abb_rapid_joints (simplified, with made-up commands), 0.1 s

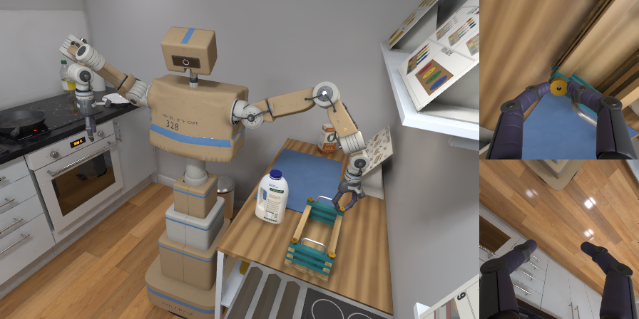R joints 150 46 -118 124 -84 42 123, 294 -311 331, 1 0 -100, 80 61 0, 62, tips 0 -40 146, 0 39 147. L joints 9 121 -73 88 -26 33 -153, 86 711 127, 0 0 -100, 55 -84 0, 19, tips 0 18 146, 0 -18 146. Torso joints 538. Base. Camera 1076 543 837, -83 -24 -50, -32 94 7
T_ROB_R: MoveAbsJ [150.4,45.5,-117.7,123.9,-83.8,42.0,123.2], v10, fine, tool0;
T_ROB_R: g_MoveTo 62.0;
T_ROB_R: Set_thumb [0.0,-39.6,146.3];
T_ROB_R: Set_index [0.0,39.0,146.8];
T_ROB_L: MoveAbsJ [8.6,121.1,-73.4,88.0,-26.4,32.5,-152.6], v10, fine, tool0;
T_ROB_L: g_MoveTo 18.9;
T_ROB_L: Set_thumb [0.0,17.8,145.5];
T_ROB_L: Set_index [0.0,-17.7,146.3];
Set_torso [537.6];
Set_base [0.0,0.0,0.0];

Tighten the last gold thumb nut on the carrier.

T_ROB_R: Set_thumb [0.0,-39.5,146.3];
T_ROB_R: Set_index [0.0,38.7,146.7];
T_ROB_L: MoveAbsJ [8.5,121.3,-73.7,87.9,-25.8,32.9,-153.8], v20, fine, tool0;
T_ROB_L: g_MoveTo 3.9;
T_ROB_L: Set_thumb [0.0,6.6,141.1];
T_ROB_L: Set_index [0.0,0.5,139.0];
